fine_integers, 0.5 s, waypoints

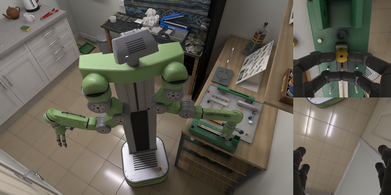R 21 -514 143, 0 0 -100, 95 -31 0, 126, tips 18 -74 147, 18 74 147, -18 74 147, -18 -74 147. L 194 575 72, 1 0 -100, 72 -69 1, 16, tips 19 14 130, 18 -18 129, -18 -5 129, -18 5 129. Base. Camera 730 -35 1341, -61 8 -79, 17 98 -4
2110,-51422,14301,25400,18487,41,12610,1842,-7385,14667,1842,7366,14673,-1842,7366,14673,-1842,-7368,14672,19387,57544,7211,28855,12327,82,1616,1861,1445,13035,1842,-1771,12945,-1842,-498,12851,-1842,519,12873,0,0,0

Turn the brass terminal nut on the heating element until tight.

2104,-51406,14306,25393,18481,30,12610,1842,-7381,14669,1842,7362,14675,-1842,7362,14675,-1842,-7362,14675,19076,58079,7253,30381,7786,72,0,1805,-1284,10641,1842,2029,9445,-1842,2903,9183,-1842,-2876,9202,-1,2,0
